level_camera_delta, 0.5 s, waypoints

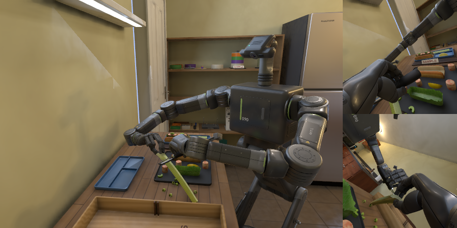R -57 408 875, 48 50 -72, 49 -84 -25, 8, tips 16 32 125, 24 55 124, 7 55 126, -10 43 56, -22 42 51. L 43 393 840, -2 82 57, 47 51 -72, 19, tips 14 -30 123, 22 -65 126, 4 -64 126, -11 -64 123, -24 -50 105. Base. Camera 1404, 0 26 97, 100 2 0

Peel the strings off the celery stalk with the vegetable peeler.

R500500500495495508492t499512497i499496499m500496498r500500500l500500500 L472494543500500500485t502473489i499512496m500509497r500507498l499499501 B500500500
